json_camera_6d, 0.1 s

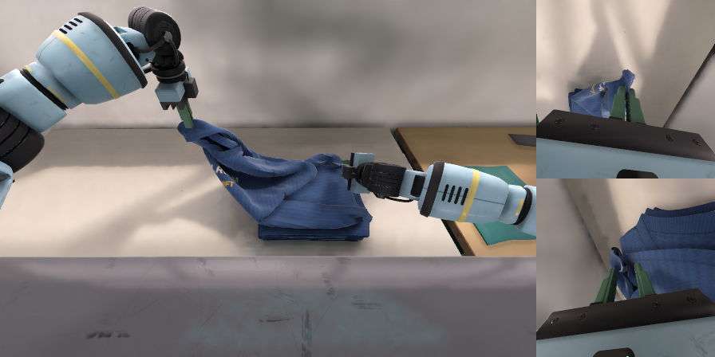R 254 -33 685, -9 -16 98, -4 99 16, 31. L -213 -153 559, 1 62 79, -1 -79 62, 4. Base. Head 0 52. Camera 1431, 0 -62 -79
{"right": {"position": [0.254, -0.033, 0.685], "rotation": [0.995, 0.028, 0.097, -0.043, 0.986, 0.162], "gripper": 0.031}, "left": {"position": [-0.213, -0.153, 0.559], "rotation": [-1.000, 0.012, 0.004, -0.007, -0.786, 0.618], "gripper": 0.004}, "base": [0.000, 0.000, 0.000], "head": [0.000, 0.908]}

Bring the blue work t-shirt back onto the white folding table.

{"right": {"position": [0.253, -0.032, 0.690], "rotation": [0.995, 0.028, 0.097, -0.043, 0.986, 0.162], "gripper": 0.031}, "left": {"position": [-0.213, -0.153, 0.559], "rotation": [-1.000, 0.012, 0.004, -0.007, -0.786, 0.618], "gripper": 0.004}, "base": [0.000, 0.000, 0.000], "head": [-0.001, 0.908]}
